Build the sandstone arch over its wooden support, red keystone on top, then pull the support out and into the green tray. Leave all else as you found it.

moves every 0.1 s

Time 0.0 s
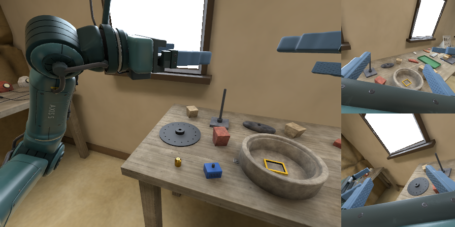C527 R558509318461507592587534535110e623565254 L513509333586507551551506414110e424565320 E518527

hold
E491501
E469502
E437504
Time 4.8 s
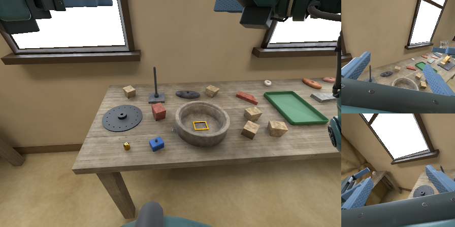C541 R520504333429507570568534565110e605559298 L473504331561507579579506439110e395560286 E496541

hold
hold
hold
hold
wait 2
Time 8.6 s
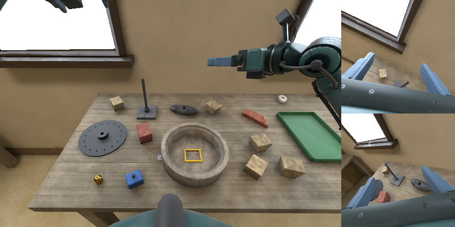C542 R540549359437534569577519561096e616573277 L447519374483552584597493524096e404533299 E500542

R509535520497499494500 L491550518497494500500
R510535521497499493500 L493553518497494500500
R511535521498499493500 L493553517497494500500
R510535521498499494500 L493553517497494500500
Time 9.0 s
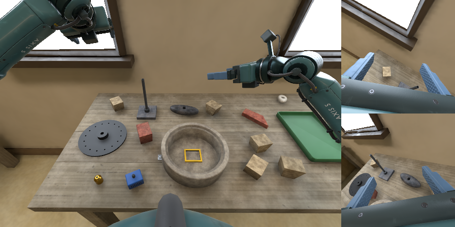C542 R544564368439543567577514562096e615575277 L444541382476556579594494533096e402542298 E500542

R510535521497500494500 L494553517497494500500
R511534521497500493500 L494552517497494500500
R511534521497499493500 L493552517497494500500
R511535521498499493500 L493553517497495500500
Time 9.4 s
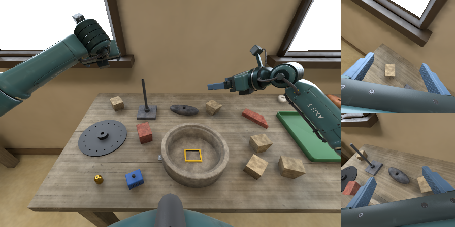C542 R548579377442551564578510562096e612577279 L441564389469559574591496541096e405551299 E500542

R510535521498499494500 L493553517497495500500
R510534521497499494500 L493553517497494500500e511511504
R511535521497499493500 L494553517497494499500e512505506
R511534520498500493500 L494551517497494499500e514502507
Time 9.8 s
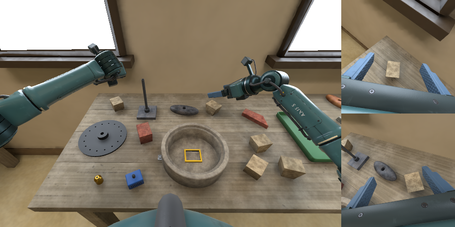C542 R552594386447559560577505564096e607578283 L438587396463563569587498549096e409556301 E500542

R510534519498500494500 L494550516497495500500e518501510
R510531519498499494500 L494546515497495500500e520503509
R508526516498499495500 L495538512498496500500e519506507
R506518511498500496500 L497528508498497500500e516504505
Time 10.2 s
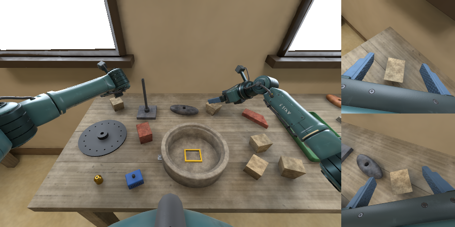C542 R556606393450565558576501565096e601578288 L436605402458565563583500555096e417558304 E500542

R503509505 L498514504
hold
R500500500
hold
R500501500 L500501501
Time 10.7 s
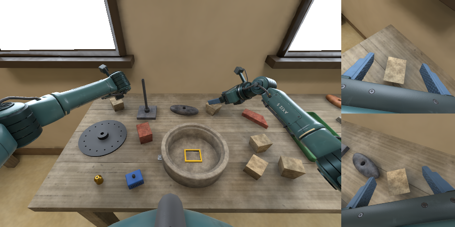C542 R556607394451566558577500564096e600578290 L435607402458565563583500556096e420558305 E500542

R499506500 L500506501
R497512501 L500513502
R494519501 L500521502e506505500
R493522502500499500482 L499526503500500499482e508504502
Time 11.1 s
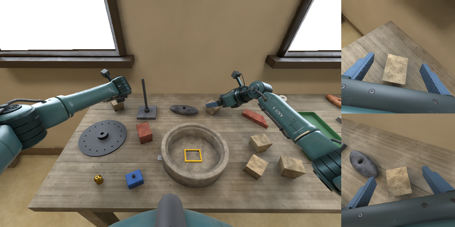C542 R554613395451566557576500564094e598579290 L435614403458566563583500556096e422560305 E500542

R494522502 L498525504e509505501
R495518502501500500472 L498521504500500500468
R497514501 L498516502
R498509501 L499510502
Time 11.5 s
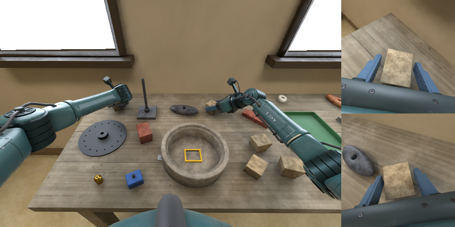C542 R553620395451565558576500565062e595582290 L435622404458566563583500556063e426563306 E500542

R499504501
R500501501 L500501500
hold
R500499500500500500460 L500500500500500500460
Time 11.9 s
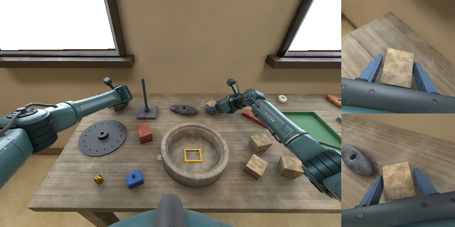C542 R552621396451565558576500565060e594582290 L435622405458566563583500556062e426563306 E500542

R500500500500500500460 L500500500500500500460
R500500500500500500460 L500500500500500500460
R500500500500500500490 L500500500500500500460
R500500500500500499490 L500500500500500500490
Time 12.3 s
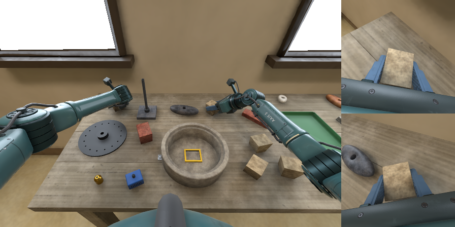C542 R552621396451565558576500565050e594582290 L434622405458566563583500556050e426563306 E500542

R500500500500500499490 L500500500500500500490
L500500500500500500490
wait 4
R500489500 L500491500
R501476499500501500500 L500481499
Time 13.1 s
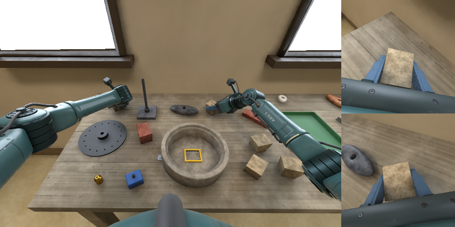C542 R552620395452566557576500565050e594582290 L435622404458566562583500556050e426563305 E500542

R504462494500504501500 L500468497
R508457486500508501500 L501463492
R514458477500514500500 L503464484501499500500
R519464469499519500500 L504468476
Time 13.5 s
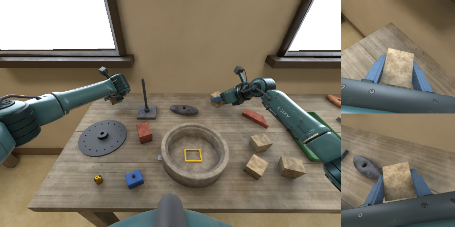C542 R556604390459566563584500555050e604578285 L435608401458566563583500556050e418557305 E500542

R522467463499523501500e529499472 L504471469500498500500
R524468461500524501500 L504473466500497500500
R525469460499525500500 L505475464500497501500
R525469460499525500500 L505475464500497501500
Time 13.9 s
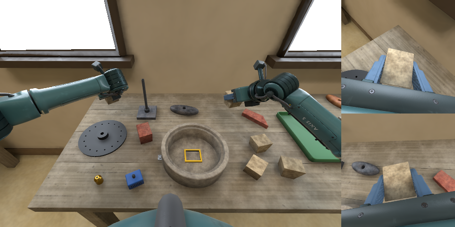C542 R566591374483567572597500523050e615577275 L437597387456565562581500559050e408552301 E500542

R525468459499526500500 L505475464501497500500
R525469459499525500500 L504476464501497500500
R525469460499524500500 L504476465500497500500
R524471462499523500500 L505477467500497500500e490484495
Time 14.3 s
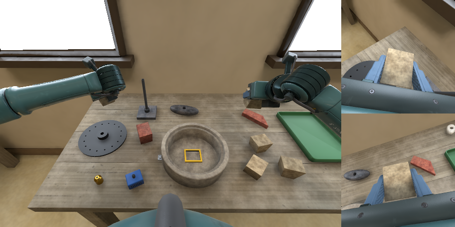C542 R577577356510568573599500487050e621573270 L439587372453565560579499562050e402549297 E500542

R519477469499519500500e506487501 L504481473500497501500e494480498
R514483477499515500500e507484502 L503486480e497485500
R508491488499508500500e505489501 L502493490
hold
